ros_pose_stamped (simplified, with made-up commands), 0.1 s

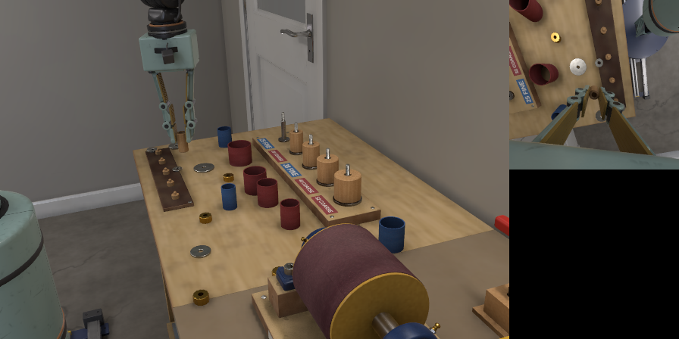R 279 -469 877, 0 -1 -100, 34 94 0, 24. Base. Camera -930 -314 1300, 88 -24 -41, -29 -95 -6
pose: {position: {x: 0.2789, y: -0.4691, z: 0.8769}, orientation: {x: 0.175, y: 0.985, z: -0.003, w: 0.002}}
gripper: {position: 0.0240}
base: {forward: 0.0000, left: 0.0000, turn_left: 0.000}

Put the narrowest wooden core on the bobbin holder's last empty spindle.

pose: {position: {x: 0.2746, y: -0.4948, z: 0.9069}, orientation: {x: 0.175, y: 0.985, z: 0.000, w: 0.000}}
gripper: {position: 0.0193}
base: {forward: -0.0001, left: 0.0000, turn_left: 0.000}
